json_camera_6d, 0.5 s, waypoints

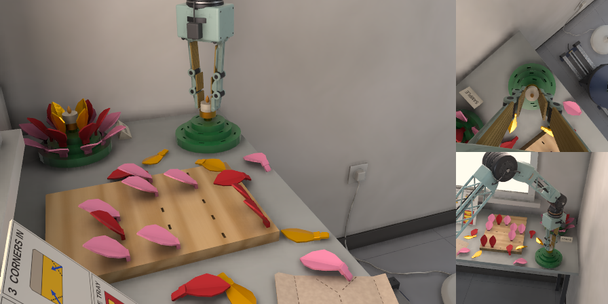R -54 -138 1113, 0 89 46, 88 21 -42, 35. Base. Camera 506, 0 -89 -46
{"arm": {"position": [-0.054, -0.138, 1.113], "rotation": [0.467, -0.406, 0.786, 0.884, 0.214, -0.415], "gripper": 0.035}, "base": [0.000, 0.000, 0.000]}

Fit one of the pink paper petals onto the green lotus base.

{"arm": {"position": [-0.054, -0.139, 1.113], "rotation": [0.467, -0.406, 0.786, 0.884, 0.214, -0.415], "gripper": 0.052}, "base": [0.000, 0.000, 0.000]}
